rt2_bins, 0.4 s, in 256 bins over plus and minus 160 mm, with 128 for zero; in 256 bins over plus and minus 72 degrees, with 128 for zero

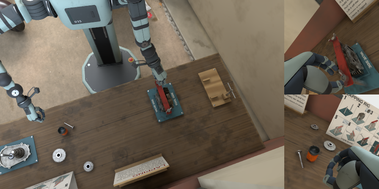R 538 -285 112, 0 37 -93, 100 -2 -1, 0, tips 14 33 90, 17 42 91, 6 37 57, -8 35 51. L 439 323 173, -2 1 -100, -85 -53 1, 23, tips 13 -21 104, 20 -57 106, 5 -57 105, -8 -34 55. Base. Camera 879 213 1335, -31 2 -95, 12 99 -2

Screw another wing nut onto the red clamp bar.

0 128 128 128 128 128 128 255 128 128 128 128 128 128 128 128 128 128 128 128 128 127 116 128 128 205 181 128 128 128 128 128 128 128 128 128 128 128 128 128 128 128
